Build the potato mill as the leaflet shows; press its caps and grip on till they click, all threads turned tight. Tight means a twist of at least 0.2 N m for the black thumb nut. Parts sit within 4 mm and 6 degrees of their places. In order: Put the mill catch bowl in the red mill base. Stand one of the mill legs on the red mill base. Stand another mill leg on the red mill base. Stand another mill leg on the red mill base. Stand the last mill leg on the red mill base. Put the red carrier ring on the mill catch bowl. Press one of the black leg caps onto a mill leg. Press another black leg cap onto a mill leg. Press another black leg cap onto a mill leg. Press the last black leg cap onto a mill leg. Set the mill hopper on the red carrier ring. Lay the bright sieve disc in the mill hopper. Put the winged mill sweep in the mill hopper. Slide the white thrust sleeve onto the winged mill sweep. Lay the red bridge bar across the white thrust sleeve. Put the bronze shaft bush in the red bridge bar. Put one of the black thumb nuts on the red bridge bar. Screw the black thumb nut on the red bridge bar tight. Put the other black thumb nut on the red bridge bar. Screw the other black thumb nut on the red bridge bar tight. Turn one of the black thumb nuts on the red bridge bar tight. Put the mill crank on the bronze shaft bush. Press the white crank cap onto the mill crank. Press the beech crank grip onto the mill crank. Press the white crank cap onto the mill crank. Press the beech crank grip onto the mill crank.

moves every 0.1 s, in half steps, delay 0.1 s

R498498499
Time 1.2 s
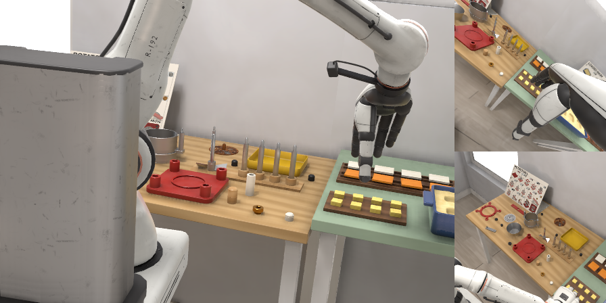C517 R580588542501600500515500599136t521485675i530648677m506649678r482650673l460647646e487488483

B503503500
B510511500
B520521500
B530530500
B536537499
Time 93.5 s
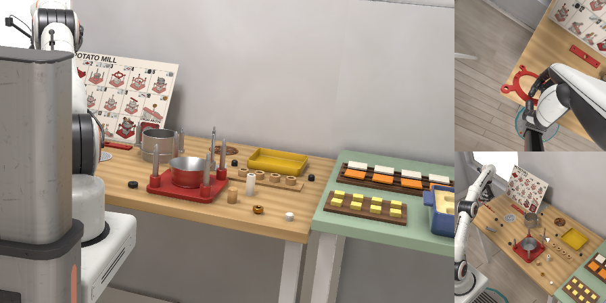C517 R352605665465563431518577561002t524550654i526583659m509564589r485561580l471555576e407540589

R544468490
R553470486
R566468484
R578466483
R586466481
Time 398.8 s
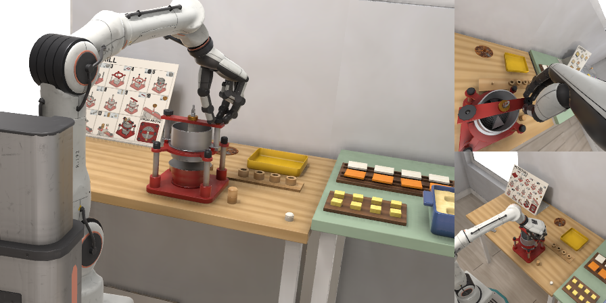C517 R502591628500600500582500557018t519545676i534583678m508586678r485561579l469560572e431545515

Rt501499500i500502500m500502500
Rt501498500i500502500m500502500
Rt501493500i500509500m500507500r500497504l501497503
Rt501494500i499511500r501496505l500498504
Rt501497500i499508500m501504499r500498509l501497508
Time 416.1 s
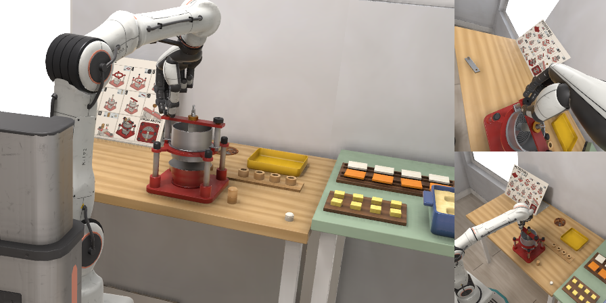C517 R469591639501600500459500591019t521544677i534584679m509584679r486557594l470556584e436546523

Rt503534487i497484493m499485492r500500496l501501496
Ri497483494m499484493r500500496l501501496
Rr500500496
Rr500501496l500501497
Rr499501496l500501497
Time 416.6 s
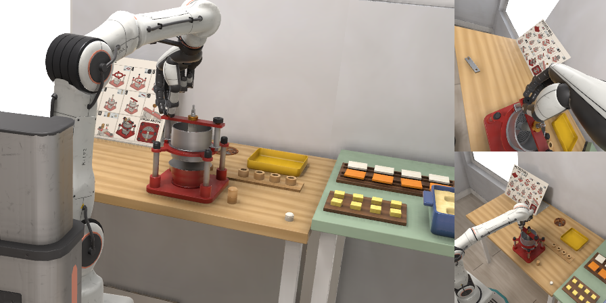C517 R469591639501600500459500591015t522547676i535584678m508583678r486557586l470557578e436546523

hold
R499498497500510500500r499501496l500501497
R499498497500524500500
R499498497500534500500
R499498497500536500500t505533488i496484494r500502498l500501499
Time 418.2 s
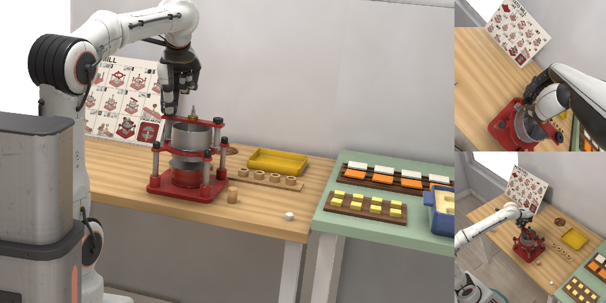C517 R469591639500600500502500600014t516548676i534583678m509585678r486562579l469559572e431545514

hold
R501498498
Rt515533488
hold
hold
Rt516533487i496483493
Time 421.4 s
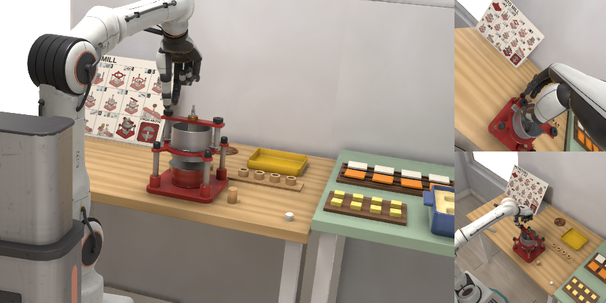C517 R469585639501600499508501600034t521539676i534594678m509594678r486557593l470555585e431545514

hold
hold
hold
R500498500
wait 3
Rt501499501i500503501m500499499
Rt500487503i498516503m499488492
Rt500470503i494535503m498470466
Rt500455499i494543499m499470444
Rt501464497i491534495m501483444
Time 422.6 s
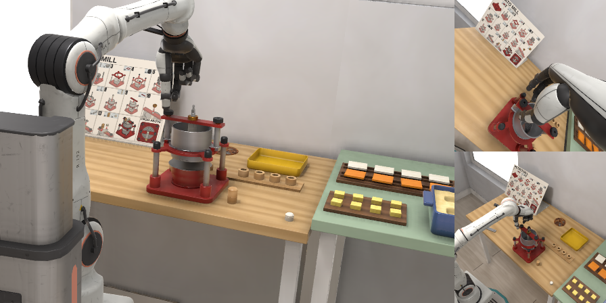C517 R469585639501600499508501600057t521517680i530621682m507570654r486557593l470555585e431545514

Rt501475496i493519495m501498465
Rm501501485
Rt500495499
hold
hold
hold
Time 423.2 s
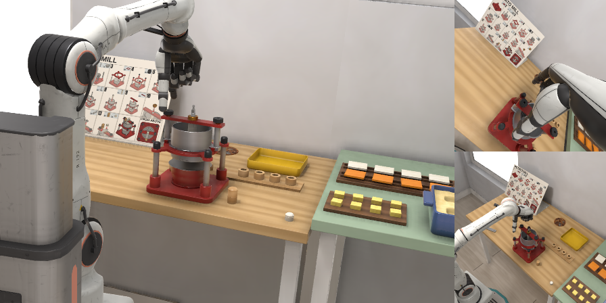C517 R469585639501600499508501600100t522484675i522648676m509562606r486557593l470555585e431545514

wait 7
R473506499502498501500t500506502i500489502
R446516498503498504500t500512502i500484502
R428530497503498504500t500514501i500484501
R421544498503496504500t500511500i500489500
R417554498503496504500t500506500i500489500
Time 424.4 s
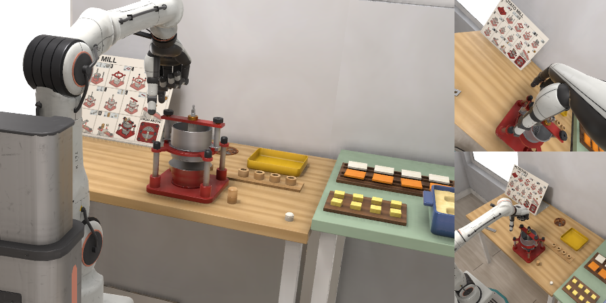C517 R459589639499600500507500600082t521494677i522632678m509562606r486557593l470555585e430546510

R417556498504496505500i500488500
R417558498503496506500t499502498i499489500
R417560498503496506500t499508499i499489494
R420560497503496506500t500511500i500488487
R420562497505494507500t500512500i500495493
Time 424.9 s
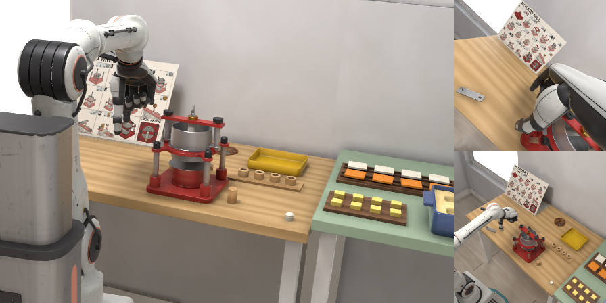C517 R436604639496600503504498600062t521504677i521614677m509562606r486557593l470555585e430546502

R419564499t500512500i500497492
R420562500503496506500t500511496i500499496
R421562498505496507500t500510491
R422564496505496507500t500505492
R424564497503496506500t500503493
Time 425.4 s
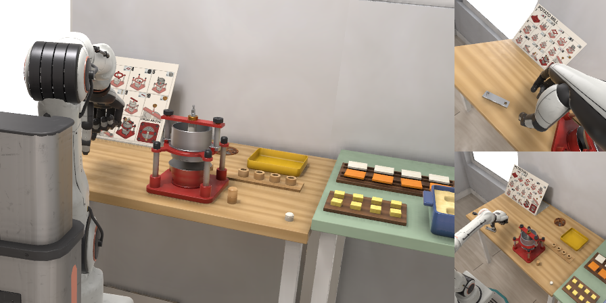C517 R414622639491599505500495600039t522523673i522605664m509562606r486557593l470555585e433547501

R428562499503496506500t500502498i500499500
R439552499504496505500t500504500i501495499m500500497r500500498l500501498
R453544499504496505500t500501497i500499500m500500499r500500501l500501500
R468534501t500500496i500501500r500500501
R479524500t500499496l501500501
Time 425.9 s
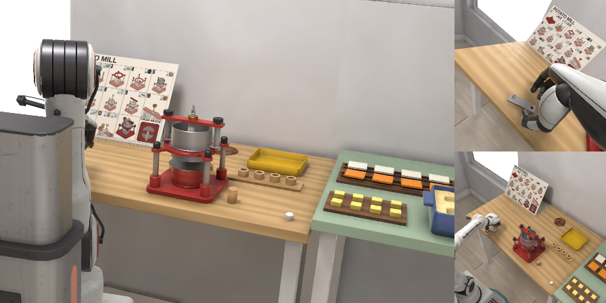C517 R396637639488599508496492600033t521528667i522602663m509562604r486557593l470556584e434546506

R491510500501500503500m500500501
hold
R501500498
hold
hold
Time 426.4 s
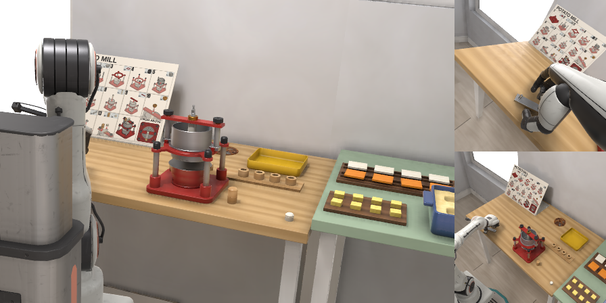C517 R392641639486599508496491600034t521528663i522605664m509562605r486557594l470556585e434546507

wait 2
R502500501t502506492i502495493
R502506501t502509493i501493495
R501510498t500506499i500495499m500500498r500500498l500500499
R501510498t500498500i500501498m499500500r499500500l500499500
R501508498t501499498i501500497m500500501
R503510499m500500501r500500501l500500501
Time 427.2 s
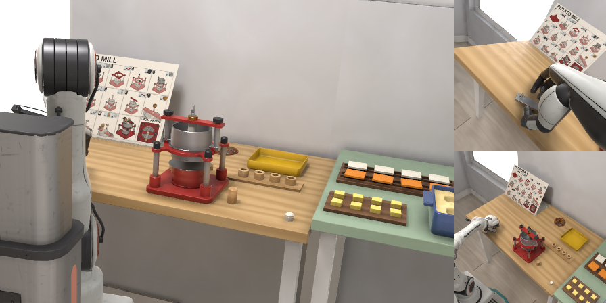C517 R392642639486599508496491600025t522534658i523599659m509562604r486557593l470556584e434546508

R503510499t501502498i501496499
R501510498t500504499i500496500
R501508498t501509498i501494498m500500498r500500498l500500498
R500508500t500502500i500499500m500501500r499500500l501500500
R502510501t500503499i500496499m500500499r500500499l501500499
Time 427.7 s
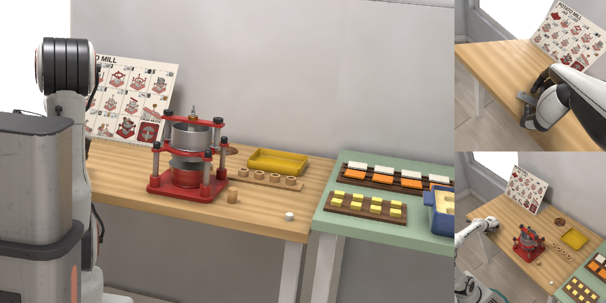C517 R392645639486599508496492600019t524538654i524595656m509562605r486557594l470556585e433546509

R501510498t500506498i501492498m500500496r500500496l501501497
R501506498t500499501i500501501m500500501r500500501l500500501
R501496498t500496502r500500502l500500502
R503496499t500493503i499506502
hold
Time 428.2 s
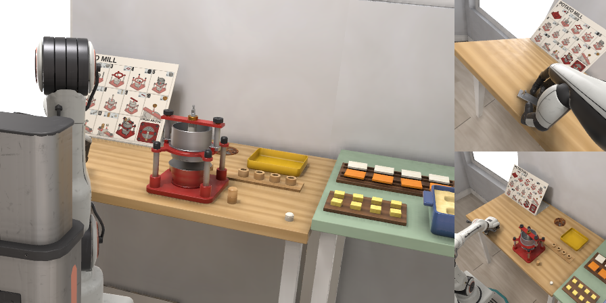C517 R392647639486599508496492600016t524541654i525593656m509562605r486557593l470556584e433546510

hold
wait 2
Rt500507500i500495500
hold
Rt500506500i501495500
Ri501495500
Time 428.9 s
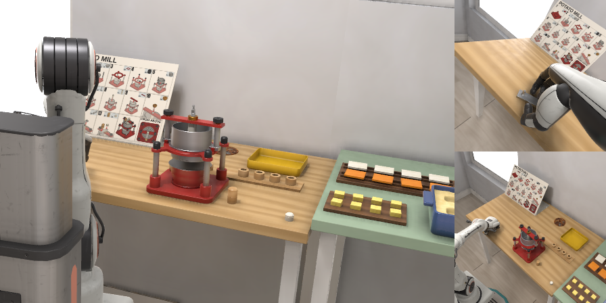C517 R393646639486599508496492600014t524542655i524592657m509562605r486557594l470556585e433546510

Ri501495500
Ri500495500
Rt500502500i500498500
Rt500500499i500498499
Rt500506497i501493496m500500497r500500497l500500497
R500500500t501511495i502488493m500499495r500500496l501500496
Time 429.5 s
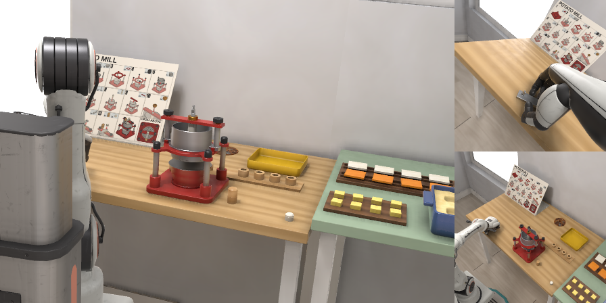C517 R393647639486599508496492600009t524545654i525587657m509562605r486557594l470556585e433546510

R500500500t501513495i502486493r500500496
Rt502514495m500500495r500500496l501501496
R501502498m500500495r500500496
Rr500500496l501501497
Rm500500496r500501496l500501497
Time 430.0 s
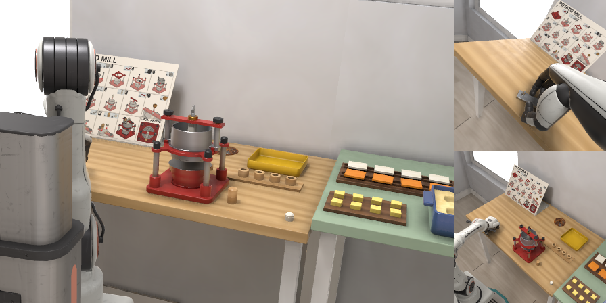C517 R392647639486599508496491600007t524545654i525585656m509562598r486557588l470557579e433546510

Rm500500496r500501496l500501497
hold
Rm500501496r499501496l500501497
hold
R501500498
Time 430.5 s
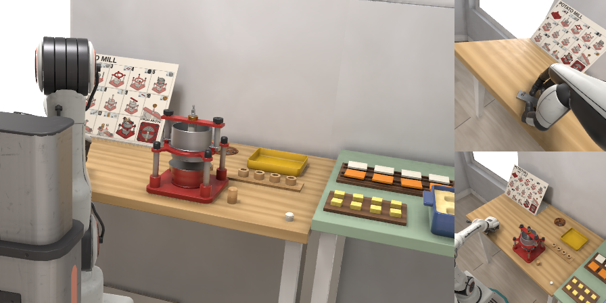C517 R392647639486599508496491600007t524545654i525585656m509562592r486558582l469558575e433546510

Rt502514494m500502498r500502499l500501499
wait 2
R500496500r499502499
R500490500
R502484501
R503482499
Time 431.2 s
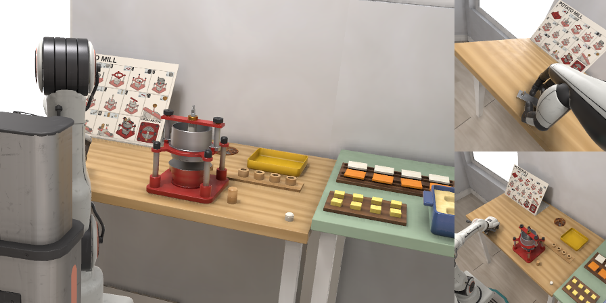C517 R392646639486599508496492600008t524545654i525585656m509564589r485561580l469560573e433546510

R501480498
R500478500
R500476500
R503480499
R501484498
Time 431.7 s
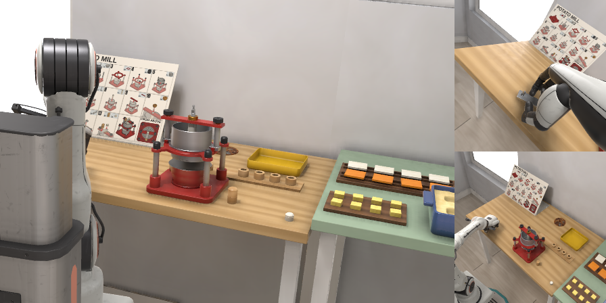C517 R392641639486599508496491600008t524545654i525585656m509564589r485561579l469560573e434546508

R500486500
R500490500
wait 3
R503498499
hold
hold
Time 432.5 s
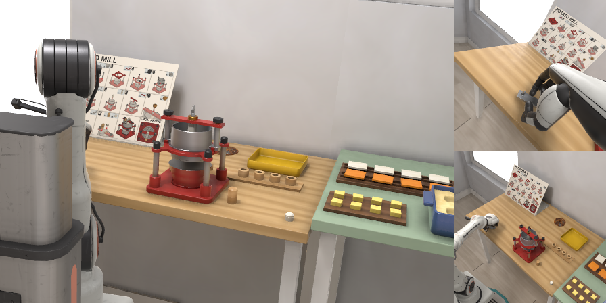C517 R392638639486599508496491600008t524545654i525585656m509564589r485561579l469560573e434546507

hold
R505472498500502500500
R512442500500506500500
R526420498500508500500
R542416498497508501500
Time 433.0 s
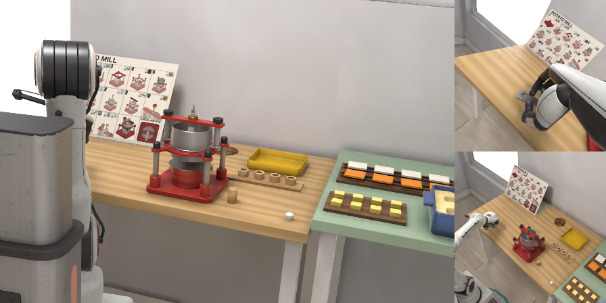C517 R394630639486599509499491600008t524545654i525585656m509564589r485561579l469560573e435546504

R556416498498508499500
R566420500498510499500
R576426498498510499500
R581432499498510499500
R587436500498510499500
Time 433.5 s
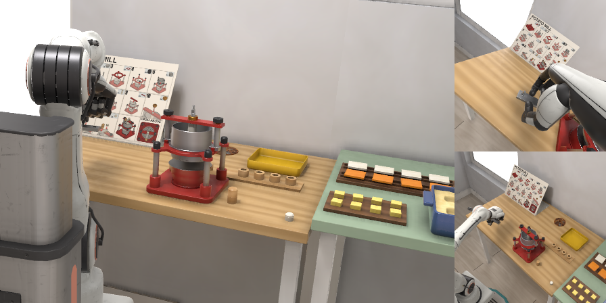C517 R411609638486599509508492599008t524545654i525585656m509564589r485561579l469560573e434547497

R588444498498510499500
R592448498498510499500
R594450499498510499500
R597454498498510499500i502487495
R599458497498510499500
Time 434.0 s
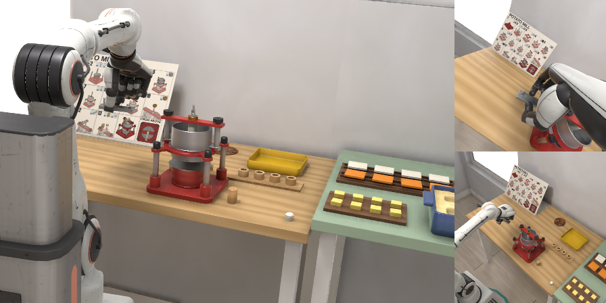C517 R435594638486599510517493598008t524545654i525585656m509564589r485561579l469560573e430547497

R599462497496510498500
R601466498497510496500
R597472498499510497500
R592478498498510499500
R583486498498510499500
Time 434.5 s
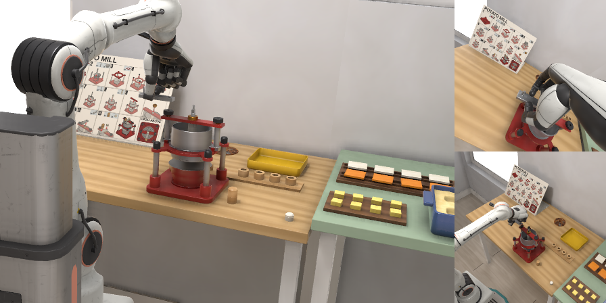C517 R461585638487599510525494596008t524545654i525585657m509564589r485561579l469560573e427546504

R570496497
R547506498499504497500
R530512498499504497500
R514508499
hold
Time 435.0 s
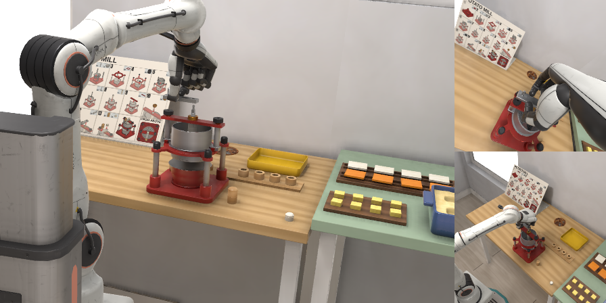C517 R476585637488599509530495595008t524545654i525585657m509564589r485561579l469560573e429546510

hold
hold
hold
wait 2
R501502498502502501500
R502504501
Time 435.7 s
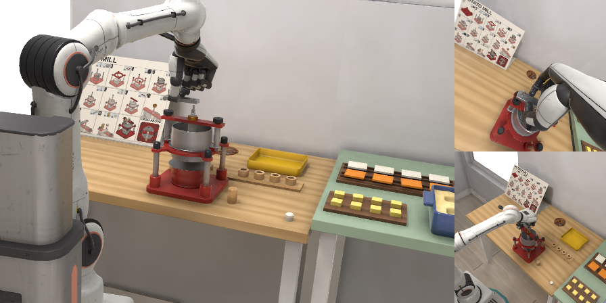C517 R476586637489599510530494595008t524545654i525585657m509564589r485561579l469560573e429546510

R502506501502502501500
R500508500
R501508498
R501508498
R501508498
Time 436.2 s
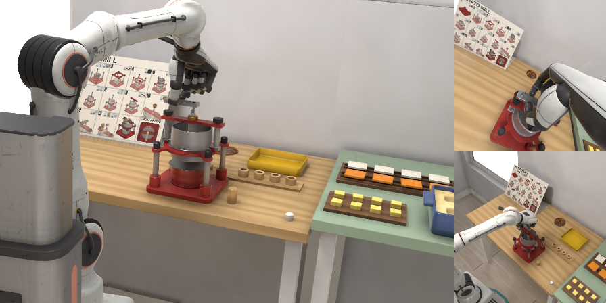C517 R476588638488599511531494595008t524545654i525585657m509564589r485561579l469560573e428546510

R501510498
R500508500
R498508499
R499508497
R501510498t502515493
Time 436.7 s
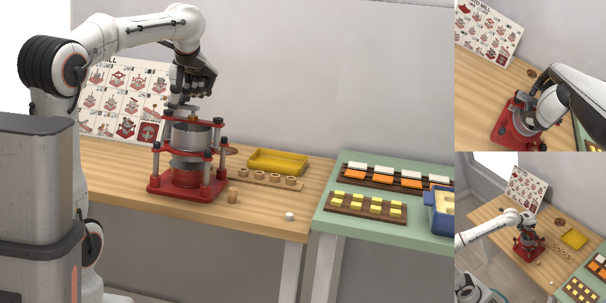C517 R476591638488599511531494595008t524545654i525585657m509564589r485561579l469560573e428546509

hold
R500502500
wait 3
Rt501508497i501494498
Rt501500500i500499500
Rt500499500i500501500
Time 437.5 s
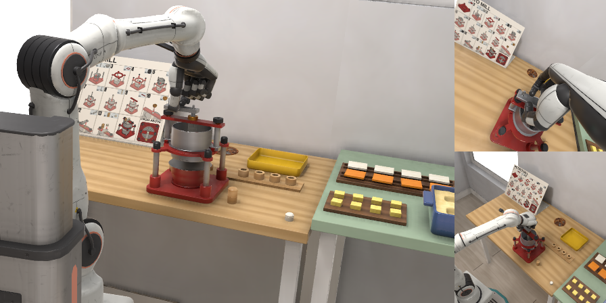C517 R476592638488599511531493595008t524545654i525585657m509564589r485561579l469560573e428546509

Rt500498500i500502500
Rt500497500i500503500
Rt500496500i500504500m500500501r500500501l500500501
Rt499493500i499509499m500498507r501497504l501497504
Rt499495500m500497510r500498504l500498504
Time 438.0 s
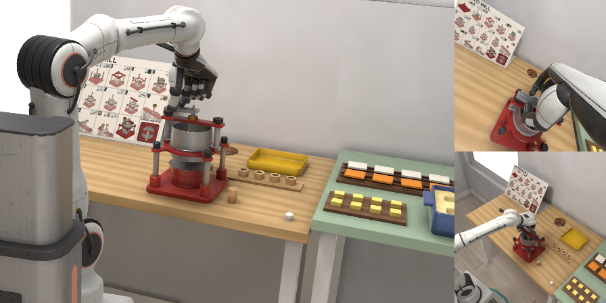C517 R476592638488599511531493595013t525542654i525588657m509564589r485561580l468560573e428546509

Rm500498511r500497509l501497507
Rm500500509l501499505
Rr500500505l501500504
Rm500500504r500500503l501500502
R501490498t500501500r500500503l501500502
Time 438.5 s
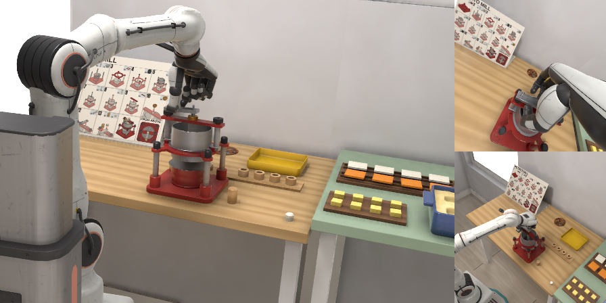C517 R476592638488599511531493595020t524537654i524596656m509562603r486557590l469556581e428546509

R501474498r500500503l500500502
R501466498r500500502l500500502
R498466499
R498476499l501499501
R500488500
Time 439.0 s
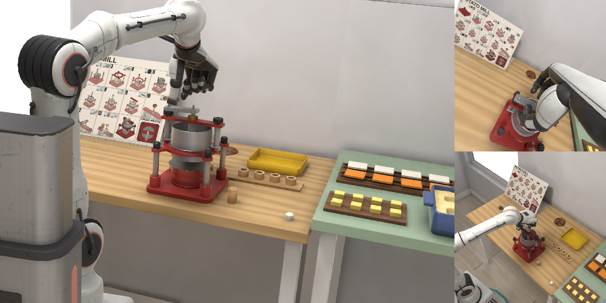C517 R476586638488599511532493595019t524538654i524596656m509561605r486558593l469556584e428546510

hold
R501500498
hold
Rt500499502i500502503m500500501
Rt501492511i500512514m499502516
Rt500472521i501532521m498517545
